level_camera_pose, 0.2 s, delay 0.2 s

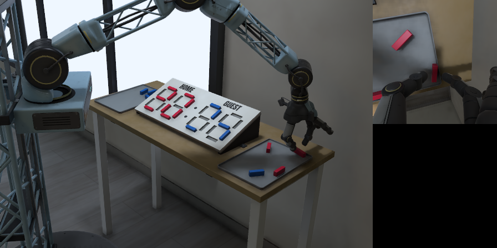R 424 770 1472, 12 99 7, 85 -14 50, 33, tips 0 -29 176, 30 124 157, 0 27 178, -30 125 157. Base. Camera 822, 0 43 90, 100 -1 0
R606692618512599507585486550033t500500500i500500500m500500500r500500500 B500500500

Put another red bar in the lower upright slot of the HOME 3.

R606697618512599507587486548017t500508500m500492500r500499501
